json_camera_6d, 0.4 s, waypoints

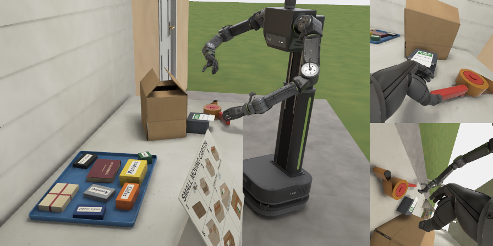R 146 -316 2030, -51 75 -43, 82 25 -52, 56, tips 13 5 104, 17 74 105, 3 73 105, -10 74 102, -23 76 91. L 242 -47 1798, -22 26 94, 96 -10 25, 42, tips 13 -12 104, 18 -67 106, 3 -66 106, -10 -67 102, -23 -69 92. Base. Camera 746, 1 -92 -40
{"right": {"position": [0.146, -0.316, 2.030], "rotation": [0.280, 0.612, 0.740, 0.816, 0.254, -0.519], "gripper": 0.056, "thumb": [0.013, 0.005, 0.104], "index": [0.017, 0.074, 0.105], "middle": [0.003, 0.073, 0.105], "ring": [-0.010, 0.074, 0.102], "little": [-0.023, 0.076, 0.091]}, "left": {"position": [0.242, -0.047, 1.798], "rotation": [-0.156, -0.961, 0.229, 0.962, -0.096, 0.254], "gripper": 0.042, "thumb": [0.013, -0.012, 0.104], "index": [0.018, -0.067, 0.106], "middle": [0.003, -0.066, 0.106], "ring": [-0.010, -0.067, 0.102], "little": [-0.023, -0.069, 0.092]}, "base": [0.000, 0.000, 0.000]}

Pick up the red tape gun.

{"right": {"position": [0.145, -0.316, 2.030], "rotation": [0.280, 0.612, 0.740, 0.816, 0.254, -0.519], "gripper": 0.056, "thumb": [0.013, 0.005, 0.104], "index": [0.017, 0.073, 0.105], "middle": [0.003, 0.074, 0.105], "ring": [-0.010, 0.074, 0.102], "little": [-0.023, 0.076, 0.092]}, "left": {"position": [0.238, -0.033, 1.815], "rotation": [-0.157, -0.961, 0.229, 0.962, -0.096, 0.254], "gripper": 0.035, "thumb": [0.013, -0.016, 0.104], "index": [0.018, -0.064, 0.105], "middle": [0.003, -0.064, 0.105], "ring": [-0.010, -0.065, 0.102], "little": [-0.023, -0.067, 0.092]}, "base": [0.000, 0.000, 0.000]}
